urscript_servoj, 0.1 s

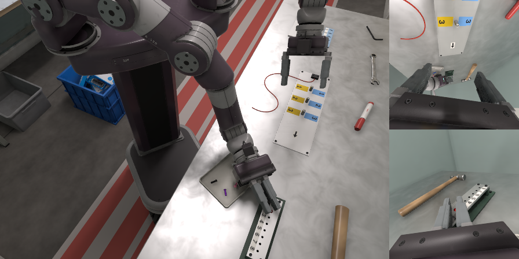R joints -48 86 24 53 56 -71 168, 556 97 53, 98 -8 -16, -9 -99 -5, 14. L joints 59 7 64 99 -97 -39 -20, 318 348 152, 56 -29 -78, 77 54 35, 94. Torso joints 791. Camera 674 -161 691, -52 25 -82, 44 90 -1
servoj([-0.8315, 1.5093, 0.4105, 0.9185, 0.9781, -1.2358, 2.9378]) # right
rq_move(218) # right
servoj([1.0325, 0.1280, 1.1215, 1.7361, -1.7004, -0.6861, -0.3476]) # left
rq_move(0) # left
set_torso([0.791])

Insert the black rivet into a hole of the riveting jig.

servoj([-0.8291, 1.4588, 0.4312, 0.9630, 0.9688, -1.2272, 2.9366]) # right
rq_move(191) # right
